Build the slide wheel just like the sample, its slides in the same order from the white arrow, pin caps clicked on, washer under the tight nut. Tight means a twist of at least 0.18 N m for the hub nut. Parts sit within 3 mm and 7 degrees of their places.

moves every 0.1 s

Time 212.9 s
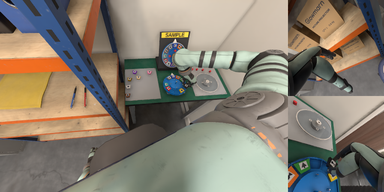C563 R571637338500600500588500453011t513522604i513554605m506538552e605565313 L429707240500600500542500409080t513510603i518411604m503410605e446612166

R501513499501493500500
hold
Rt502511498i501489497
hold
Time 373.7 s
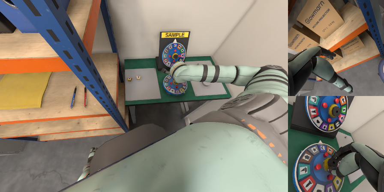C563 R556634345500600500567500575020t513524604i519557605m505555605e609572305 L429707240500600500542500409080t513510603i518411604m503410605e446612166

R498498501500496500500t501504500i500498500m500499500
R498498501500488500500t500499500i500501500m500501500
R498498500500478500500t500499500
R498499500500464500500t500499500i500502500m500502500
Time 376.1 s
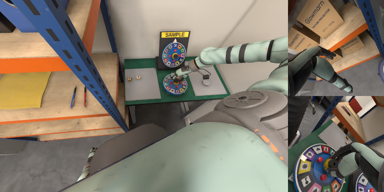C563 R556634345500600500400500491026t513520604i519559605m505558605e613543306 L429707240500600500542500409080t513510603i518411604m503410605e446612166

R499499500499444500500
R499499500499443499500t499501500
R499498500500443499500
R499498499501444498500
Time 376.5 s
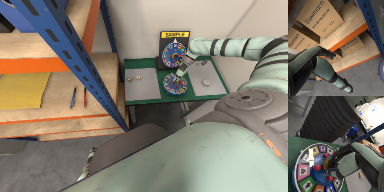C564 R556633344498600500442499418027t513520604i519559605m505559605e604553315 L429707239500600500542499409080t513510603i518411604m503410605e446612166

R499499499501444498500e473510522
R500499499500443498500
R500498499500443498500
R499498499501443498500
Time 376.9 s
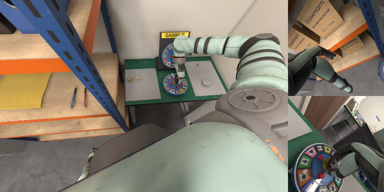C563 R556634344499600499525500403026t512520604i519559605m505559605e594558323 L429707240500600500542500409080t513510603i518411604m503410605e446613166

R499498500501444499500e487500509
R500499500501444499500
R500498499501454499500
R499498499501477499500t500499500m500501500
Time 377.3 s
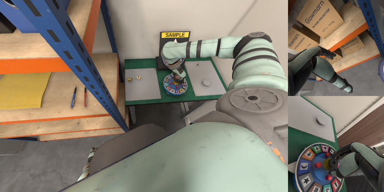C563 R556634345499600499587500451026t512520604i519559605m505559605e592558325 L429707240500600500542499409080t513510603i518411604m503410605e446612166

R500498499501494499500
hold
hold
Rt501504501i501495500m501495500
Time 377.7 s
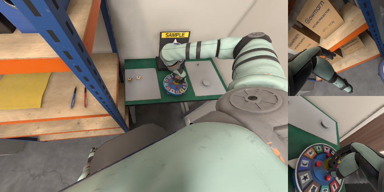C563 R556634345500600500589500455027t512519604i519559605m505559605e592558325 L429707239500600500542499409080t513510603i518411604m503410605e446612166

hold
Rt500504500i500499500m500495500
Rt500501499i499498499m500499499
R499499500t500505499i499496499m500497499
Rt501510498i499494499m500496498
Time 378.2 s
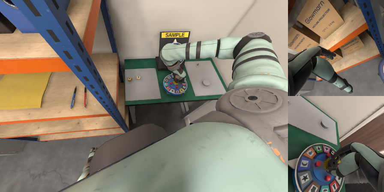C563 R556634345500600500589500455023t513522604i520557605m505557606e591558325 L429707240500600500542500409080t513510603i518411604m503410605e446612166

Rt501512498i499493499m500494498
hold
Rt501510497e502505498
Re505515494
